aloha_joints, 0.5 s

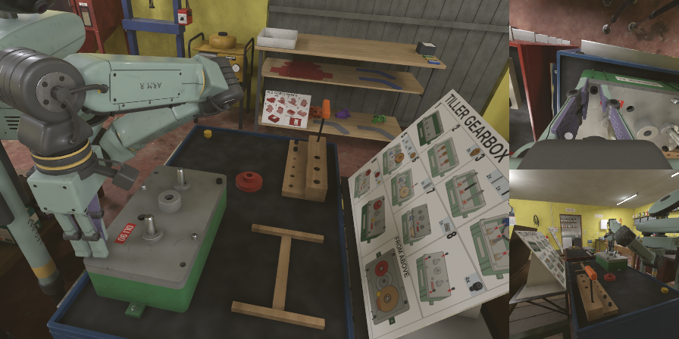R joints -2 119 58 114 50 104 -121, 355 -316 106, 0 0 -100, 8 100 0, 19. Torso joints 600. Base. Camera 558 -651 480, 9 81 -58, 100 -7 6
[-0.031, 2.069, 1.012, 1.988, 0.867, 1.807, -2.107, 0.16, 0.600, 0.000, 0.000, 0.000]

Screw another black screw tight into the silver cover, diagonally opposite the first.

[-0.033, 2.066, 1.010, 1.994, 0.867, 1.804, -2.554, 0.00, 0.601, 0.000, 0.000, 0.000]
